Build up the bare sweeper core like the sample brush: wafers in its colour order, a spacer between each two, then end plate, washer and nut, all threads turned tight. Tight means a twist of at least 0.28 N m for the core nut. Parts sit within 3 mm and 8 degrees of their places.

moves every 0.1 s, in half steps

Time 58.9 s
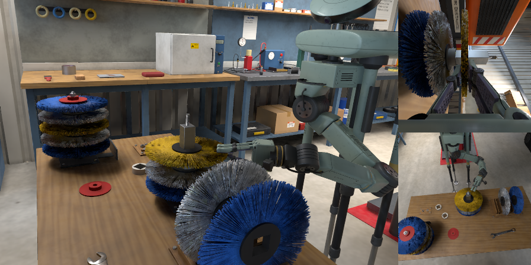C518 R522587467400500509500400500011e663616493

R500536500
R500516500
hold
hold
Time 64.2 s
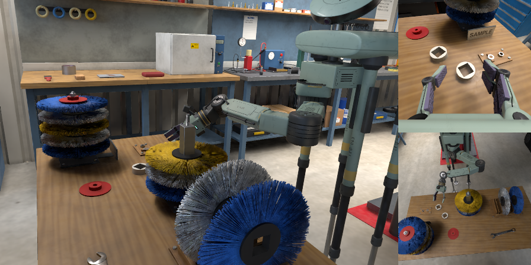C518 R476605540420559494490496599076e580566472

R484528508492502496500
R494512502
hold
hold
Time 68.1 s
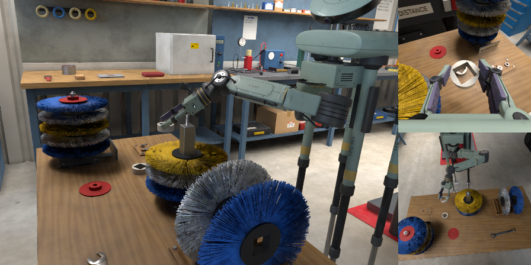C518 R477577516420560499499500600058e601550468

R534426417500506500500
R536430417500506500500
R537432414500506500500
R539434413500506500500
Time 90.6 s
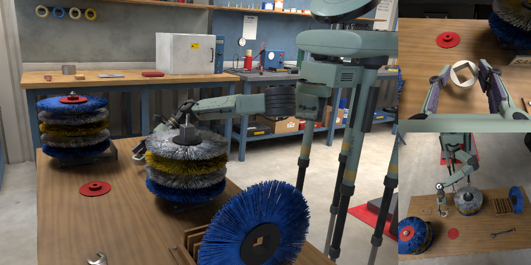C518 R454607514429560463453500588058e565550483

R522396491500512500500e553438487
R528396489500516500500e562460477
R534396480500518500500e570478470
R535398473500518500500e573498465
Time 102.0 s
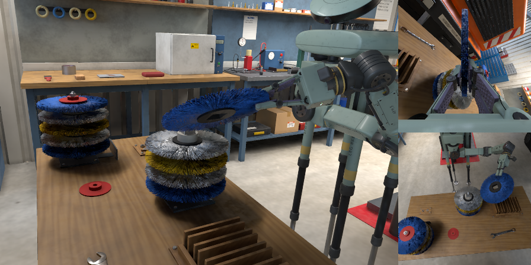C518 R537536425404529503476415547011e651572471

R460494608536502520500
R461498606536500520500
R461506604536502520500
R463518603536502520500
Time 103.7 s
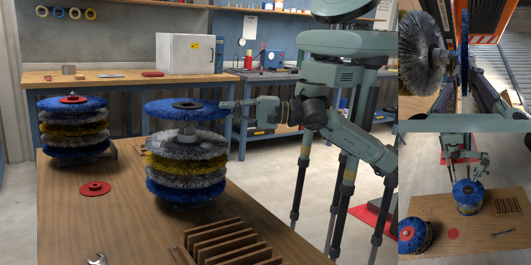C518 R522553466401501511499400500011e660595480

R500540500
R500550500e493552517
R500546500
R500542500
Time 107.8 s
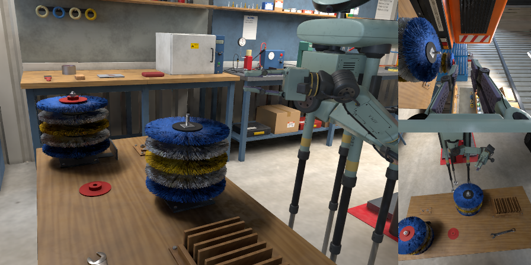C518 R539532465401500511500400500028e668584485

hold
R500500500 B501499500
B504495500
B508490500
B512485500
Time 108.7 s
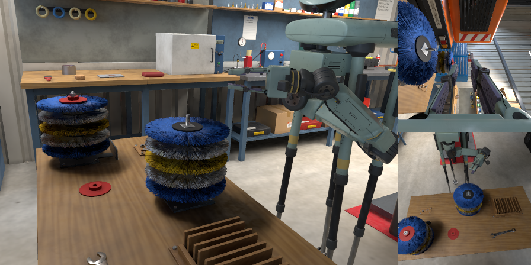C518 R526532472401500511500400500028e655584492

B530464500
B532461500
B534459500
B536457500
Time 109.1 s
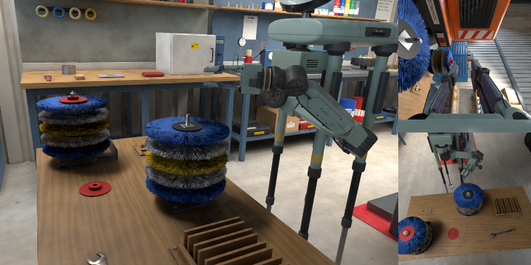C518 R509532483401500511500400500028e638584503

B537456500
B538455500
B538453501
B538454501
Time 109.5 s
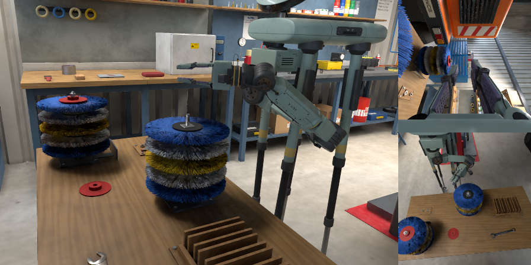C518 R488532495401500511500400500028e618584515

B537455500
B536457500
B534459500
B533460500
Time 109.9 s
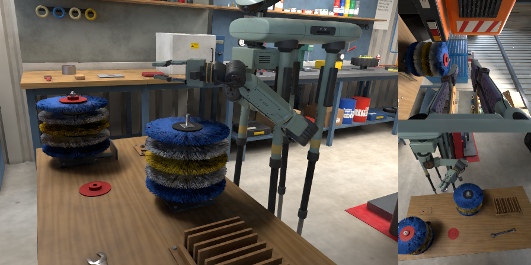C518 R469532507401500511500400500028e598584528

B531463500
B528466500
B524471500
B521475500
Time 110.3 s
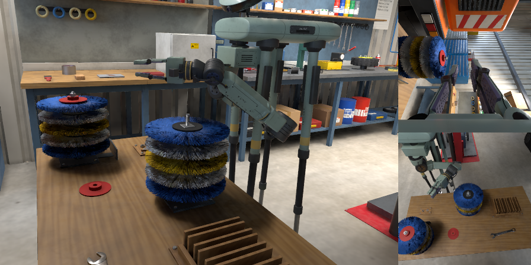C518 R453532517401500511500400500028e582584537

B517480500
B513484500
B509489500
B505494500
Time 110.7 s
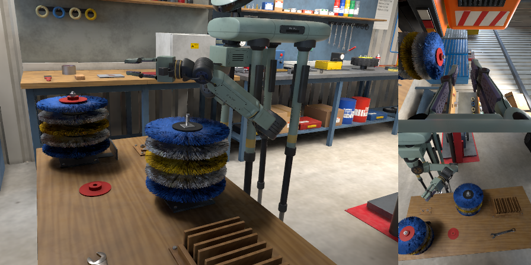C518 R445532522401500511500400500028e574584542

hold
hold
hold
hold
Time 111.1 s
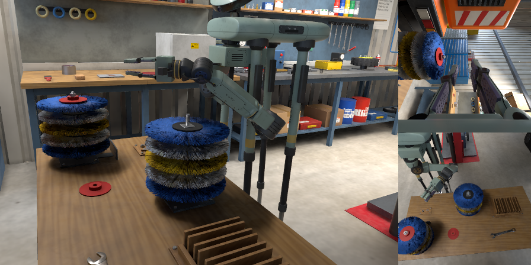C518 R445532522401500511500400500028e574584542

hold
R495516491499500492530
R489532480498500482500
R484546472497500472500
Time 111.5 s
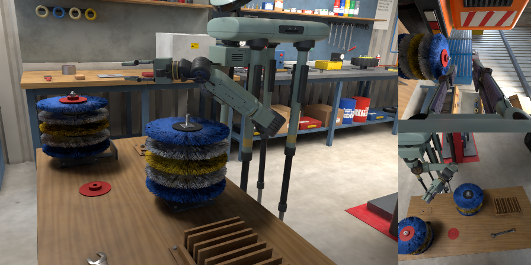C518 R443536519401509511492400501039e574582541

R483554468497498465500
R482560464498498463500
R481562462498498461500
R479562463498498461500
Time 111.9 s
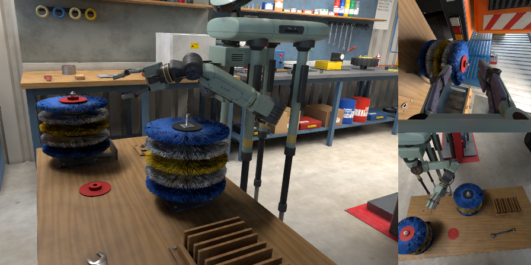C518 R439549512407535510465406503058e572569537

R480560465496498461500
R482562464496498461500
R481562462498498461500
R481562462498498461500
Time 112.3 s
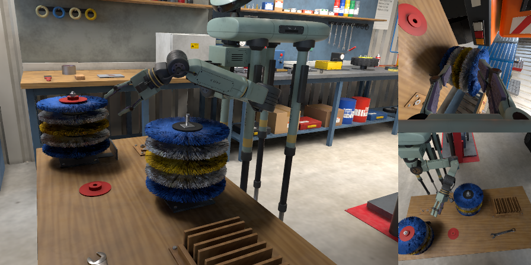C518 R435561504420559509441419505058e564556532

R482560464496498463500
R484560463496498461500
R481560462496498461500
R481560462496498461500
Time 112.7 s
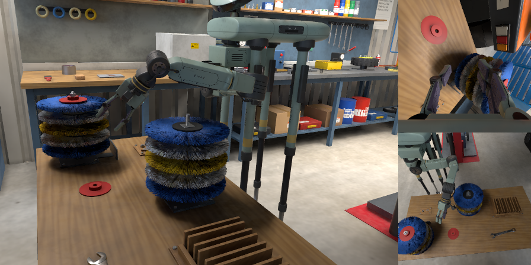C518 R431574497438578506422438506058e552546528

R481562462496498461500
R482560464498498461500
R482560464498498461500
R481560462496498461500
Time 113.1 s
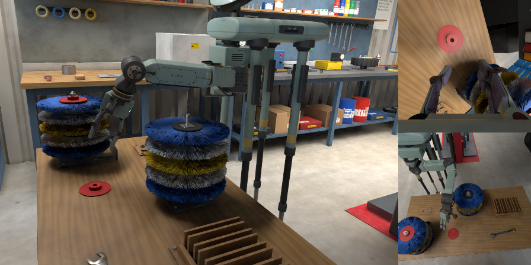C518 R427586489462592504408461506057e535540525

R481562462496500461500
R481562462496500461500
R482562464496498461500
R483566468494498464500
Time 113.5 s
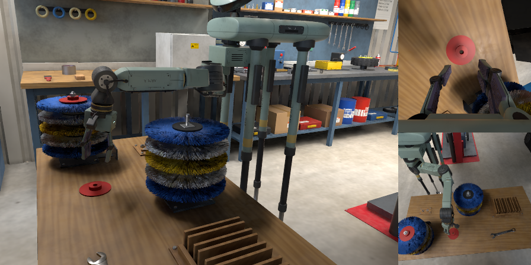C518 R423599481488599502401488507058e512540525

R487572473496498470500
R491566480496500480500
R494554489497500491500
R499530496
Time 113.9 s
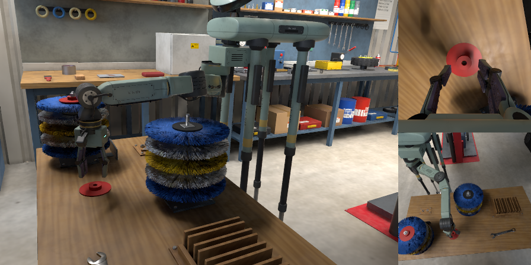C518 R422611478500600500400500506058e498545526

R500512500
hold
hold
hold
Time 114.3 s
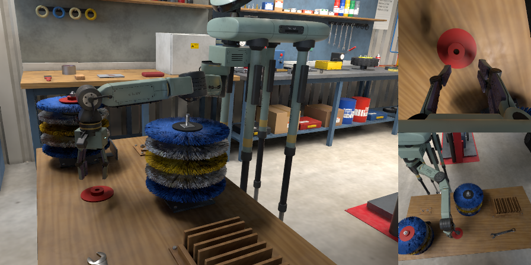C518 R422612478500600500400500506058e498546526

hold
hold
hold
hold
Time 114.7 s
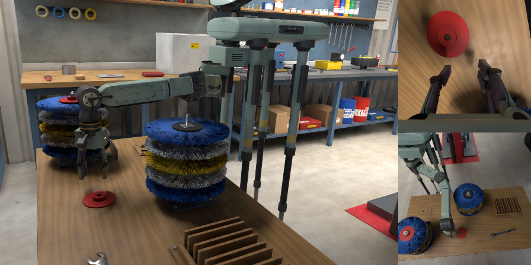C518 R422612478500600500400500506058e498546526

R505500490497490499500
R510500480495480497500
R516498472491472499500
R516498467489468497500
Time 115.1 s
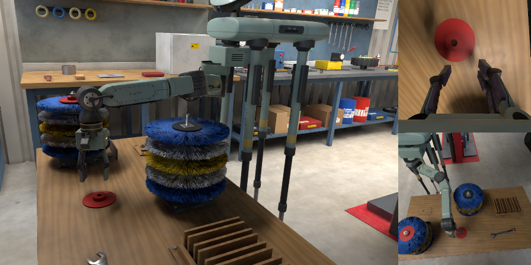C518 R424611474501600495400501491058e498546526

R520498464487464498500
R518498465489464497500
R520498464489464497500
R516498467489468497500
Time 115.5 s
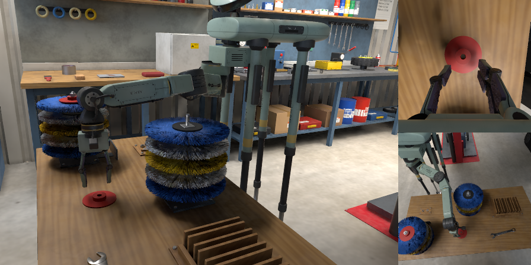C518 R428611466505599488406501466057e498545527

R514498472491474497500
R510498480493480498500
R504500488496488499500
hold
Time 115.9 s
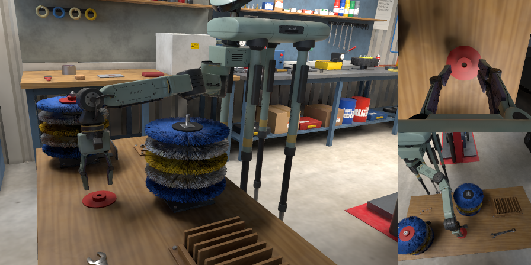C518 R429611462508598485411500455058e496545527

R500500500
hold
hold
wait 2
R502522499
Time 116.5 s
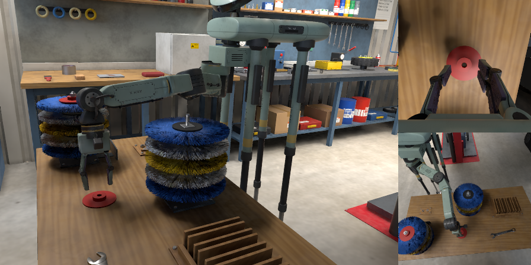C518 R430611462508598484411500455058e496545527

R504542499
R504546499
R500534500
R500518500
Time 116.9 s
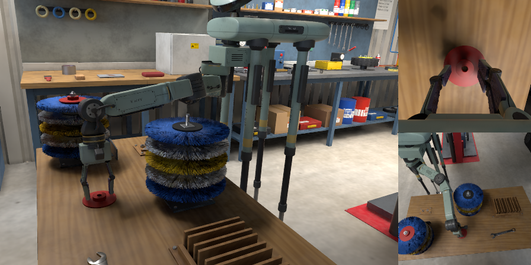C518 R430619462508598484411500455058e497548526

hold
hold
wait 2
R500500500500500500460
R500500500500500500460
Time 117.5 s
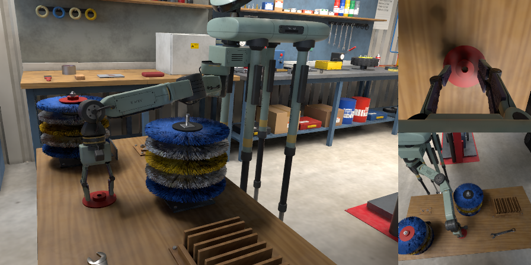C518 R430619462508598484411500455057e497549526

R500500500500500500460
R500500500500500500460
R500500500500500500460
R500500500500500500490
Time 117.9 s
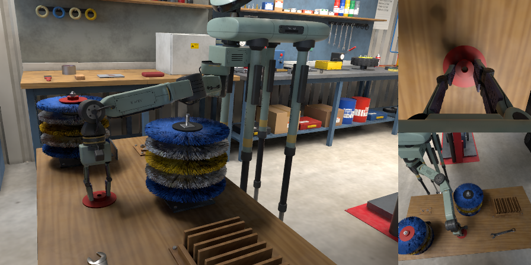C518 R430619462508598484411500455039e497549526

R500500500500500500490
R500500500500500500490
hold
hold
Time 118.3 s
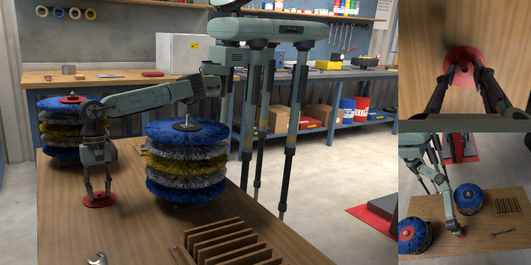C518 R430619462508598484411500455039e497549526

R500496500
R500472500
R503442501500504500500
R511412501500510500500
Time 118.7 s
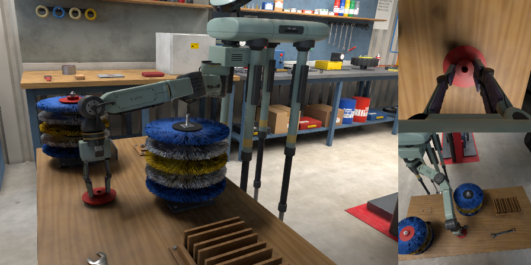C518 R430614462508598484410500456039e497546526

R522398501500518500500
R530390503500528500500
R535388505500534500500
R537388504500536500500
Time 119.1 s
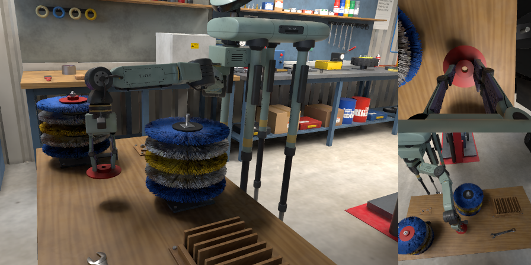C518 R436593463505598483404500473039e506534527

R537390504502536499500
R537390504502536499500
R537390504500534500500
R539390504500534500500
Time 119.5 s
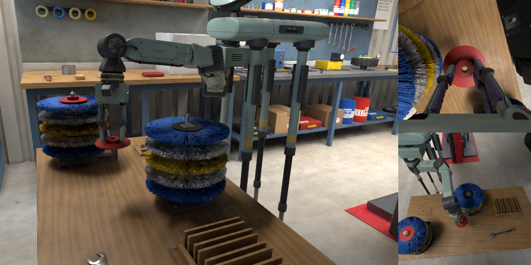C518 R443571464500598483400500498039e514524529

R542390505500538500500
R546396506500538500500e527472512
R551400506500538500500e528490503
R561410507500538500500e533502498
